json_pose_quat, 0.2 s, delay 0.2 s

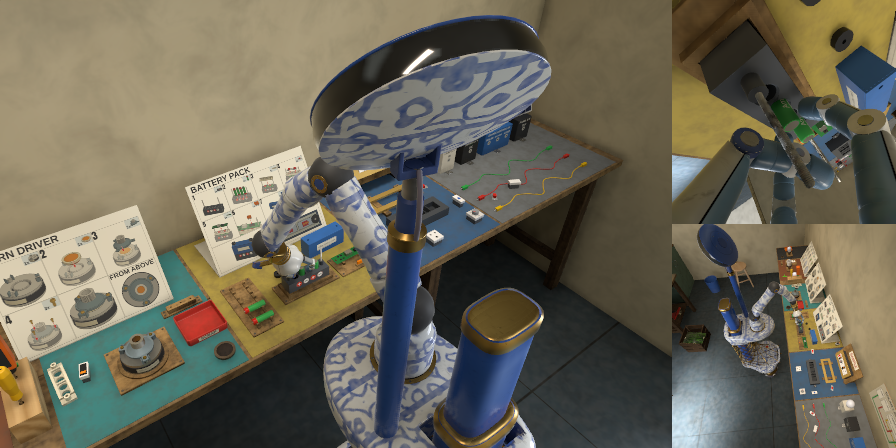R 500 21 74, 23 -51 -83, 40 -73 56, 33, tips 0 29 103, 19 11 147, -20 11 147. Base. Camera -481 571 1138, 64 -45 -62, -57 -82 0
{"arm": {"position": [0.500, 0.021, 0.074], "rotation": [0.289, 0.928, 0.231, 0.051], "gripper": 0.033, "thumb": [0.000, 0.029, 0.103], "index": [0.019, 0.011, 0.147], "middle": [-0.020, 0.011, 0.147]}, "base": [0.000, 0.000, 0.000]}

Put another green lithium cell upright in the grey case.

{"arm": {"position": [0.501, 0.020, 0.106], "gripper": 0.034, "thumb": [0.000, 0.029, 0.102], "index": [0.020, 0.011, 0.147]}}
